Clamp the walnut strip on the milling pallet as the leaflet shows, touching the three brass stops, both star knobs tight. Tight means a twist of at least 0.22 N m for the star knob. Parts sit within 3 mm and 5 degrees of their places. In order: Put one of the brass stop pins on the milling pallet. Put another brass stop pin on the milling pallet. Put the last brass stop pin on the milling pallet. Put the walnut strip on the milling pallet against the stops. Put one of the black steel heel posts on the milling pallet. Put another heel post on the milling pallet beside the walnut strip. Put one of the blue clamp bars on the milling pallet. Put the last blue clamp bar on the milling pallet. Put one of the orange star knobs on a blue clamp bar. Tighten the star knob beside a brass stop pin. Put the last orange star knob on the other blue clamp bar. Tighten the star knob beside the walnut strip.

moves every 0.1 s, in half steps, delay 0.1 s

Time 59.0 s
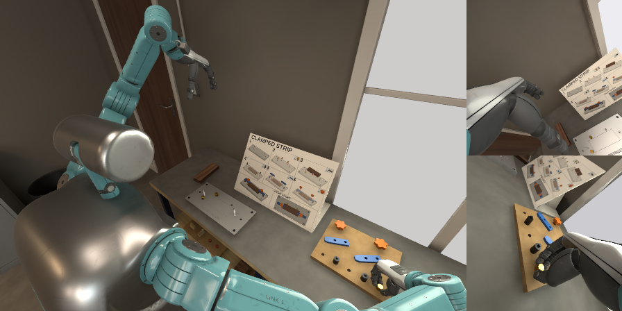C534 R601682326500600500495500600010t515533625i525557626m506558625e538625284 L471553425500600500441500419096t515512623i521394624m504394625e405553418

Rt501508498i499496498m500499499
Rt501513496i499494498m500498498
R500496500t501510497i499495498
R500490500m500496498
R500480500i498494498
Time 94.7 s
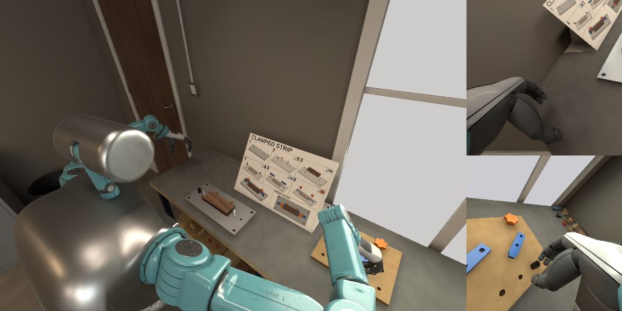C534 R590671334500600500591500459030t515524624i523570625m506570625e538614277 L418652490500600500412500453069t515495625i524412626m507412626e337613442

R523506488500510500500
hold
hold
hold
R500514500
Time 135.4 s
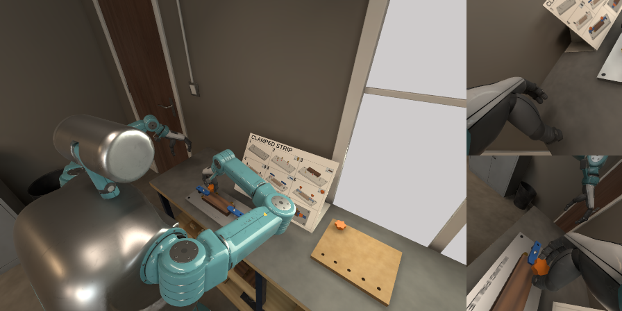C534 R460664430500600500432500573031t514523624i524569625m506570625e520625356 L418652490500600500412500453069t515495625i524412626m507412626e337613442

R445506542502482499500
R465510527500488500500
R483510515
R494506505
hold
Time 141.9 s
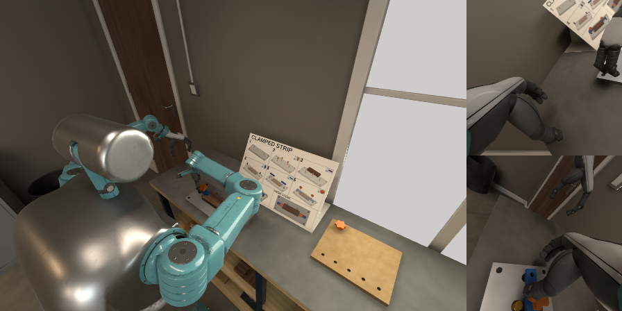C534 R444670447500600500471500596059t523506624i524580626m507581626e501622370 L418652490500600500412500453069t515495625i524412626m507412626e337613442

R532500519502480499500t495511500
R541502506502480499500t493506500
R538504487500482500500t491499501
R528506472499482498500t489493501
R514508461499480498500t490487501
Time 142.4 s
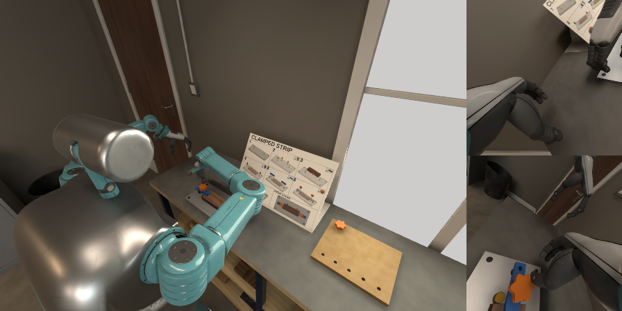C534 R451670448500600501458499591037t519528623i524580626m507581626e504622369 L418652490500600500412500453069t515495625i524412626m507412626e337613442

R498508456498480501500t494483501
R481504458498480501500t499483501
R467502467500480500500t504487501e505498497
R458502483500480500500t506492501
R457500500500482500500t508497501
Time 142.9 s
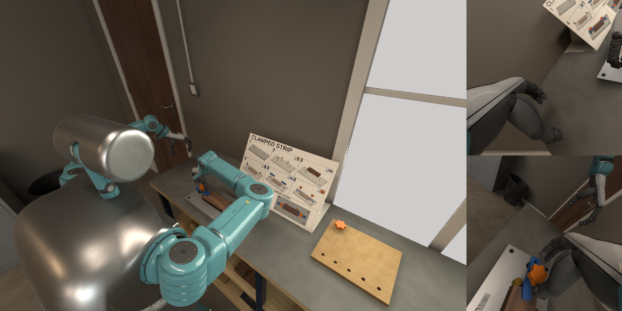C534 R447671439500600500440500580060t508505624i524580626m507581626e509623366 L418652490500600500412500453069t515495625i524412626m507412626e337613442

R462500513498482501500t508503501
R472500524500482500500t507508500
R487500531501482502500t503512500e470490520
R502500535501480502500t499514500e475482517
R521500532502480499500t495513500
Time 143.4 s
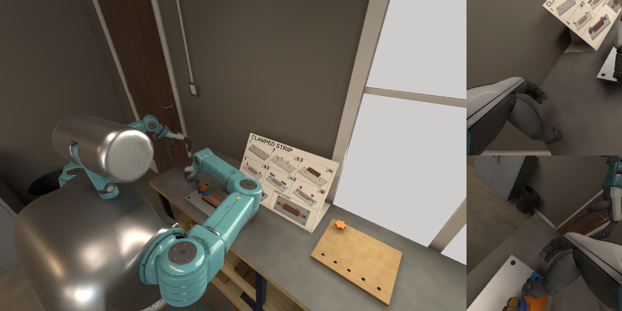C534 R440670443499600499429500571059t525506624i524580626m507581626e502622370 L418652490500600500412500453069t515495625i524412626m507412626e337613442

R536502522502480499500t493508500
R542506503500482500500t491501500
R541506488499482498500t489494500
R535506471499480498500t489488501
R522506460500480500500t493483502
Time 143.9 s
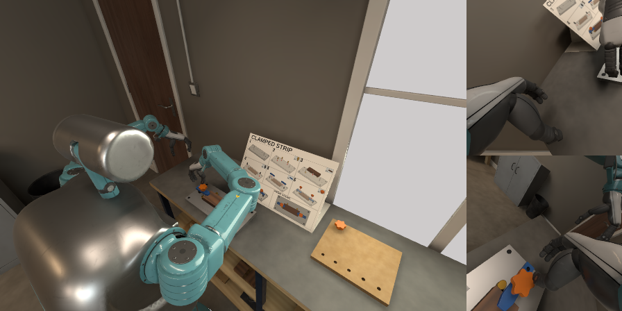C534 R448670445500600500417500556039t511527622i524580626m507581626e502621370 L418652490500600500412500453069t515495625i524412626m507412626e337613442

R504506455500480500500t499482502
R485504458500480500500t504486501
R472502467497482499500t507492501
R465502480498482501500t509497501e488496508
R461502495498482501500t510502501e475488517
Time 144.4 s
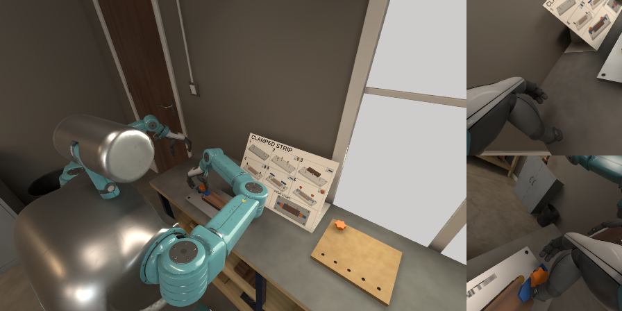C534 R444671436500600500409500541063t510502624i524580626m507581626e505623368 L419652490500600500412500453069t515495625i524412626m507412626e337613442

R464500509500482500500t508507501e464484523
R473500523500482500500t505511500e455488526
R485502532500482500500t499514500
R502502535502480499500t496515500
R519502533502480499500t489511500
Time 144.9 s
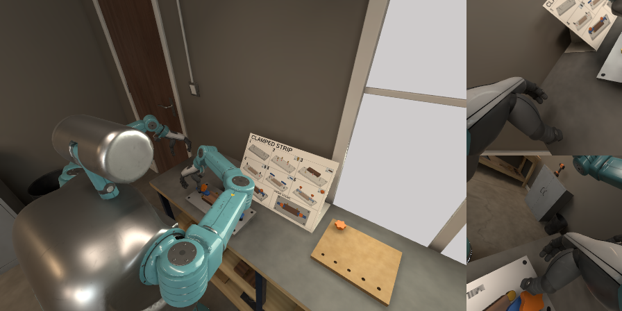C534 R438671440500600500403500526050t528516624i524580626m507581626e494620374 L418652490500600500412500453069t515495625i524412626m507412626e337613442

R535504520502480499500t487503500
R543504505500480500500t489495500e491492505
R544504489500480500500t490490501e513490498
R539506475500482500500t494485502e529496492
R527506461499482498500t499482502
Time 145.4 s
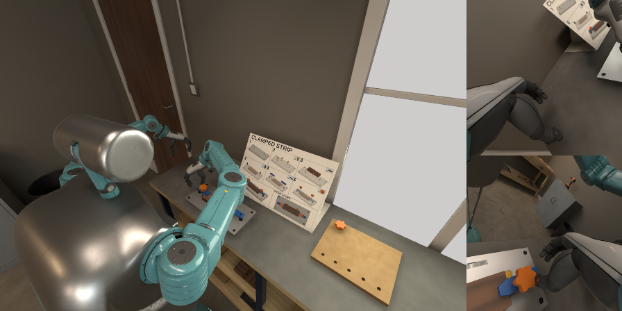C534 R446671441500600501400500508041t506524622i524580626m507581626e492618375 L418652490500600500412500453069t515495625i524412626m507412626e337613442

R512504453499482498500t504484502
R491502457498480501500t508491501
R483502462498482501500t510497501
R491502464t511502501
R507500470t509506501
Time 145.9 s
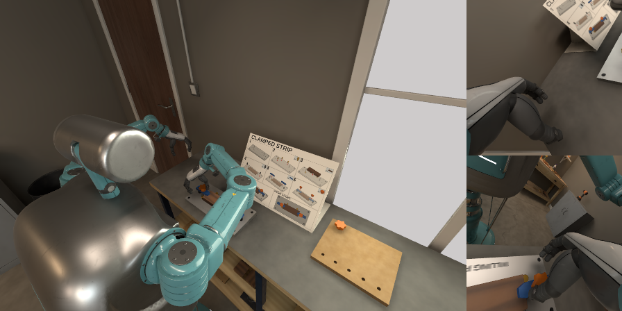C534 R445671430500600500400500494061t513504624i524580626m507581626e500620372 L418652490500600500412500453069t515495625i524412626m507412626e337613442

R526500493t505508500
R534500523t500506500
R526500543t498505500
R511500544
R503500528
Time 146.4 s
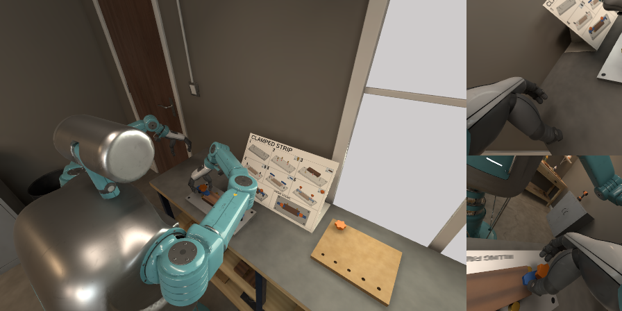C534 R451671436500600500400500494053t516513625i524580626m507581626e495619374 L418652490500600500412500453069t515495625i524412626m507412626e337613442

hold
Rt499500500
hold
hold
R500500500500488500500
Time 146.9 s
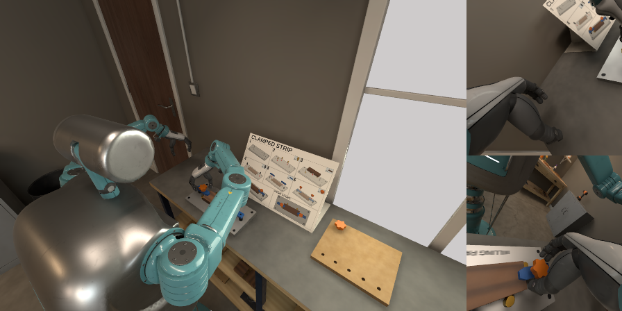C534 R451671437500600500400500494052t515513625i524580626m507581626e494619374 L418652490500600500412500453069t515495625i524412626m507412626e337613442

R502500499500468500500i500499500m500498500
R500500500500468500500t500505500i500495500m500494500
R497500499500482500500
Ri500494500m500494500
Rt500505500i500494500m500494500
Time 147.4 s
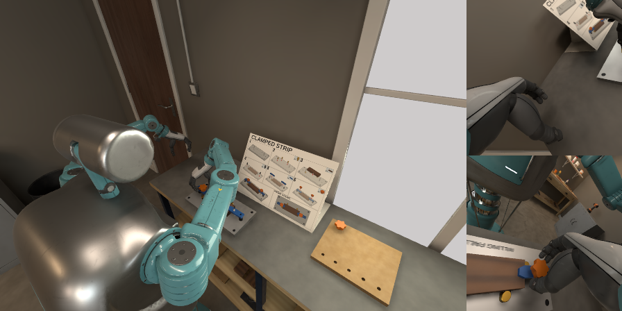C534 R451671437499600500403499476043t515517625i524575626m507575626e484617377 L418652490500600500412500453069t515495625i524412626m507412626e337613442

Rt500504500i500494500m500494500
Rt500505500i500494500m500494500
Rt500501500i500494500m500494500
Ri500494499m500499499
Rt500508498i499496499m500495498
Rt501522495i498491498m499490496
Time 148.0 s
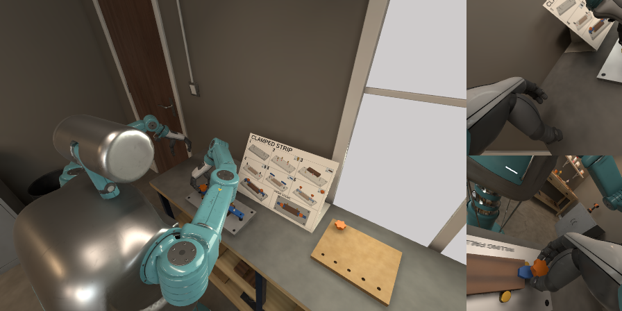C534 R451671437500600500403500476033t515520625i524567626m507569626e484617377 L418652490500600500412500453069t515495625i524412626m507412626e337613442

Rt502531491i498487496m499485495
Rt502524494i498489497m499488496
R501500502500516500500t502524493i498488496m500487495
R501500502502542499500e578508476
R501500502502560499500t502527492i498486496m500486495
R501500502500574500500t502530490i498485495m499484494
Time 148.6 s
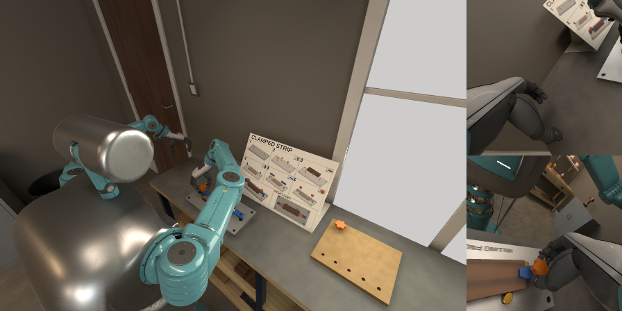C534 R451671437501600500400501495030t516522624i524567625m507569626e496619373 L418652490500600500412500453069t515495625i524412626m507412626e337613442

R501500502499584503500t502533489i497483495m499483493
R503498501501588502500e575480462
R504498503501586502500
R504500503501584502500t504532489
R504500503501582502500e520488487
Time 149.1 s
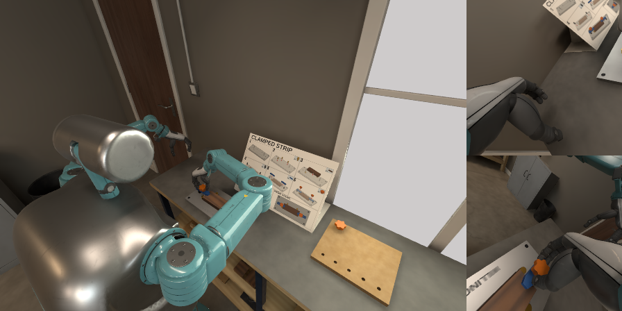C534 R451671436501600500422501563029t513523624i524566625m507568625e513613365 L418652490500600500412500453069t515495625i524412626m507412626e337613442

R504500503500582500500e507518492
R505500502500586500500t509532489i497485495m499482493
R506498504502592499500
R508500503502594499500
R508498503502582499500
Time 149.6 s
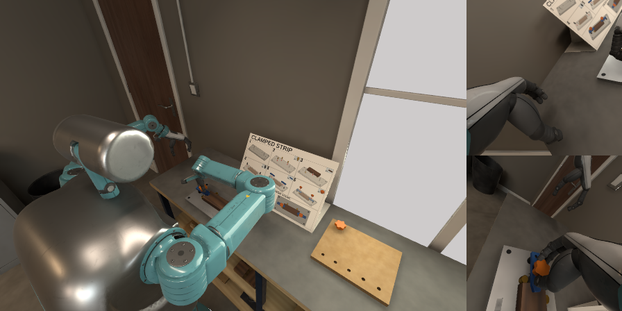C534 R450671437499600500487500599027t510525624i524564625m507569626e510617366 L418652490500600500412500453069t515495625i524412626m507412626e337613442

R512498501501548497500t513530489m498480492
R512498501499520498500
Rt516530489
hold
Rt514526492i497489496m498482493
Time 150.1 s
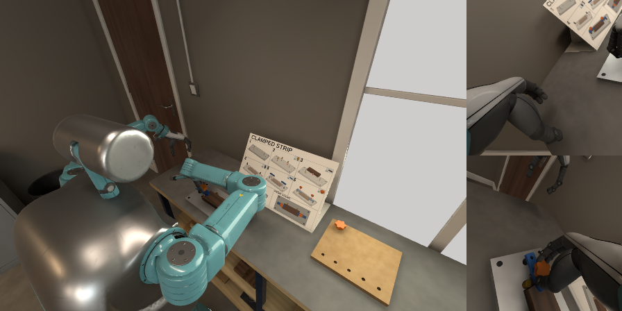C534 R450671437499600500514500599026t509525623i525563625m507570626e506618368 L418652490500600500412500453069t515495625i524412626m507412626e337613442

Rt506511498i499495499m499492498
Rt499500500i500501500m501500500
Rt499499500m500501500
Rt499498500i499502500m500501500
Rt500498500i499502500m499501500
Rt500496499i499504499m500503499
Rt504492500i499512499m499509498
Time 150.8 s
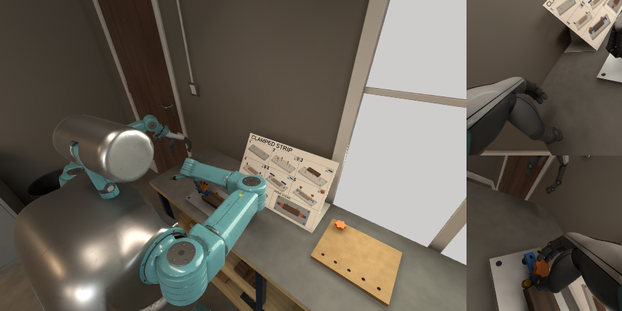C534 R450671437499600500515500599032t508523624i526567625m507573627e506618368 L418652490500600500412500453069t515495625i524412626m507412626e337613442

Rt505491501i498516500m499510499
Rt506493501i498515500m499505500
Ri499505500
Ri500499500m500499500
Rt501500500i500496500
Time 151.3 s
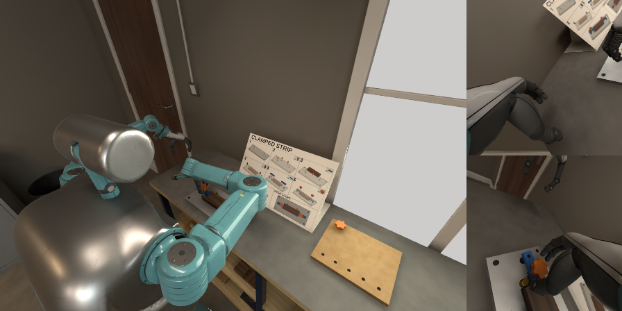C534 R451671437500600500516500599054t514513624i524583625m506581626e507618368 L418652490500600500412500453069t515495625i524412626m507412626e337613442

R500492500t501500500
R502478499
R509466495500502500500
R521460489500504500500
R545464474500508500500e538472478
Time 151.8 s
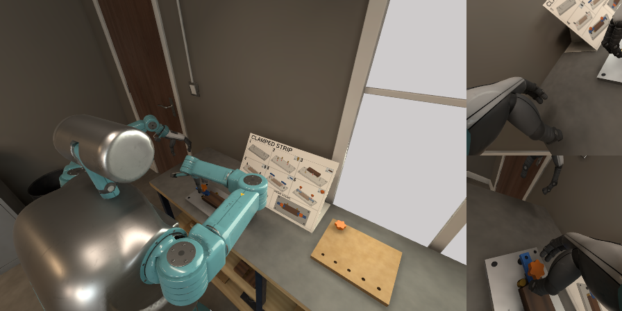C534 R453666436500600500517500598052t515513624i524580625m506581625e509615367 L418652490500600500412500453069t515495625i524412626m507412626e337613442

R571472459500512500500
R588482448500514500500
R592488444500516500500
R593494441497516499500
R592496439497516499500e561492426
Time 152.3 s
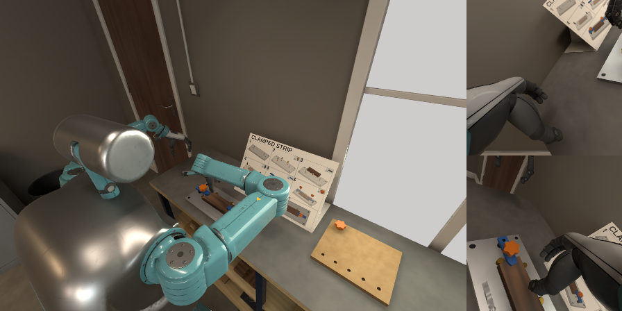C534 R473660424500600501529499596052t515513624i524580625m506581625e526612353 L418652490500600500412500453069t515495625i524412626m507412626e337613442

R591498440498514501500e557490419
R590498438500514500500e551492415
R591500437499516498500e546496411
R591502437499516498500e538496408
R590502438498514501500
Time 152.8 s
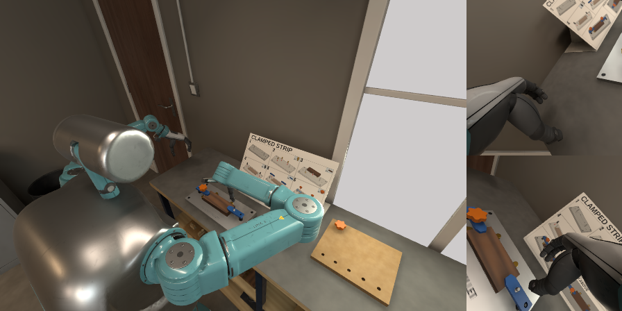C534 R495660410500600501541499591052t515513624i524580625m506581625e537611335 L418652490500600500412500453069t515495625i524412626m507412626e337613442

R589502436498514501500
R591504437500516500500
R591506437499516498500
R590506438499516498500
R590506438500516500500e498488409
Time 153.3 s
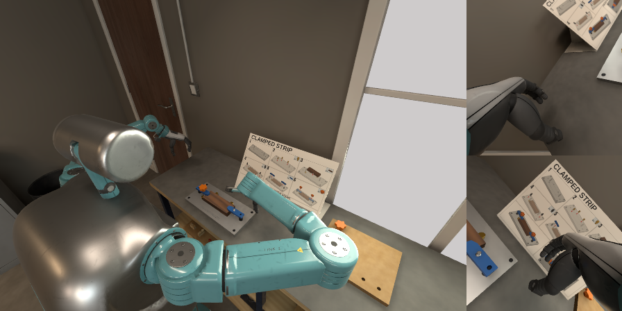C534 R521661391500600500554499584052t515513624i524580625m506581625e544611303 L418652490500600500412500453069t515495625i524412626m507412626e337613442

R592506439498514501500
R593506441498514501500
R595508444500516500500
R596510446500516500500
R598510450499516498500
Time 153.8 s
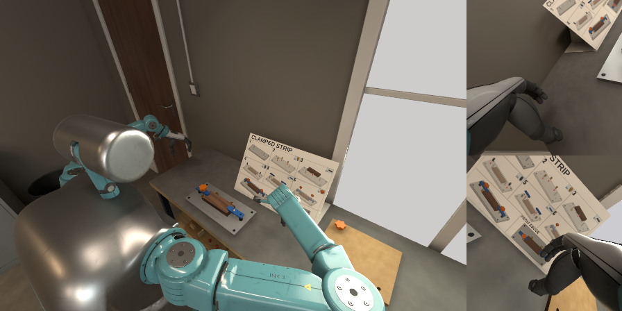C534 R546663376500600500565500576052t515513624i524580625m506581625e541609283 L418652490500600500412500453069t515495625i524412626m507412626e337613442

R601512455499516498500
R602514466500514500500
R604516476500514500500
R605518495502516499500
R603520517501516497500e515502546
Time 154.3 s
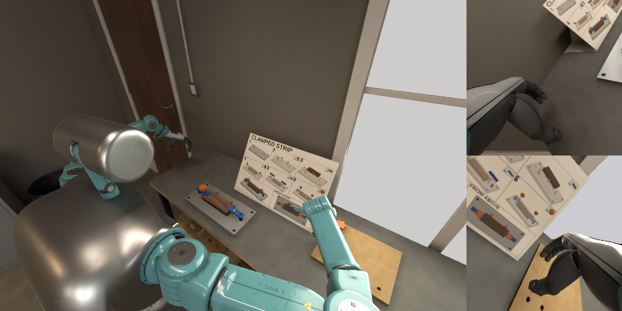C534 R573666367499600500575501566052t515513624i524580625m506581625e540609280 L418652490500600500412500453069t515495625i524412626m507412626e337613442

R590520539499514498500
R575516558499514498500
R551516559500512500500
R531510552501508497500
R515506533501504497500
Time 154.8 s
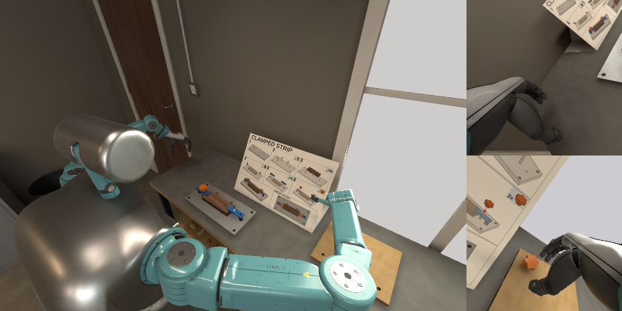C534 R592671378499600500582501557052t515513624i524580625m506581625e543611299 L418652490500600500412500453069t515495625i524412626m507412626e337613442

hold
hold
hold
R499514503
R499528503
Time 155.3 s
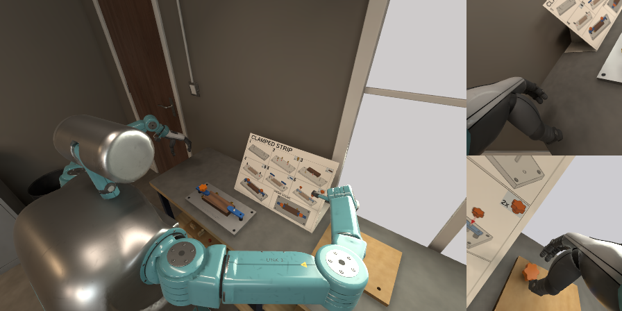C534 R594672381500600500583500556052t515513624i524580625m506581625e543612301 L418652490500600500412500453069t515495625i524412626m507412626e337613442

R499534503
R498530501
R498522501
R500518500
R500510500
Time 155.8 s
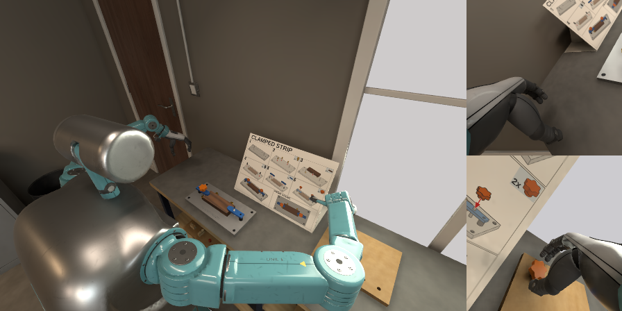C534 R593679381500600500583500556052t515513624i524580625m506581625e543615303 L418652490500600500412500453069t515495625i524412626m507412626e337613442

hold
hold
Rt500503500i500497500m500497500
Rt500505500i500495500m500495500
Rm500495500
Rt500504500i500495500m500495500
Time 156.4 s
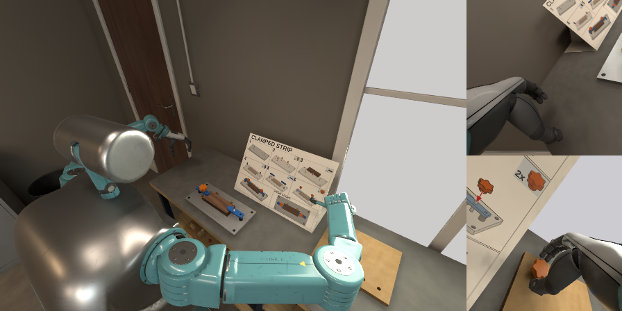C534 R593680381500600500583500556046t515516624i524577625m506577625e543615303 L418652490500600500412500453069t515495625i524412626m507412626e337613442

Rt500504500i500496500m500495500
Ri500496500m500495500
Rt500504500i500496500m500495500
Rt500504500i500496500m500495500
Rt500499500i500496500m500499500
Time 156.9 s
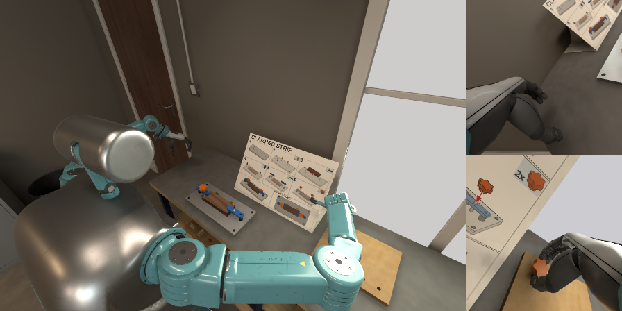C534 R593680381500600500583500556035t515521624i524571625m506571626e543615303 L418652490500600500412500453069t515495625i524412626m507412626e337613442

Rt501500500i500501500m500499500
Rt500506499i500499500m500497499
Rt501513498i499497499m500494498
R500498500i499495499
R500490496500498500500t500512498i499494499m500493498
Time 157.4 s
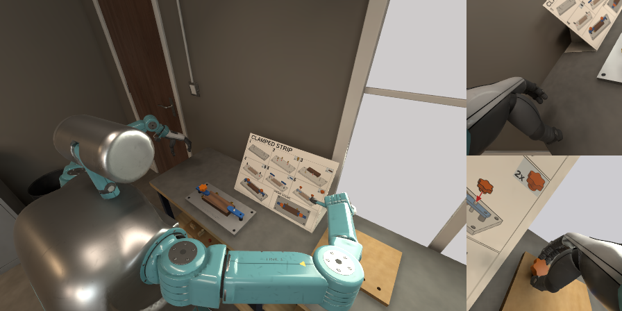C534 R593680381500600500583500556033t515522624i524570625m506570625e543615303 L418652490500600500412500453069t515495625i524412626m507412626e337613442

R497482490500494500500
R491478478500488500500
R484476464500480500500t501512498
R469472448500472500500
R455466442500466500500t501513497m500493498
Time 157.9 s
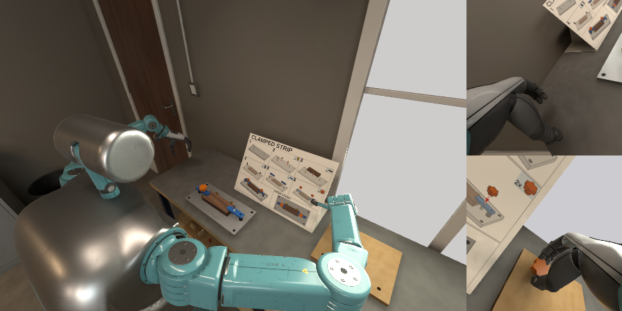C534 R591675375500600500576500565032t515522624i524569625m507569625e542612292 L418652490500600500412500453069t515495625i524412626m507412626e337613442

R438462453500464500500t501515497i499493499m500492498
R425464469501462502500t501516496i499493498m499492497
R416470489499460503500
R412472505499460503500
R411478519498460501500
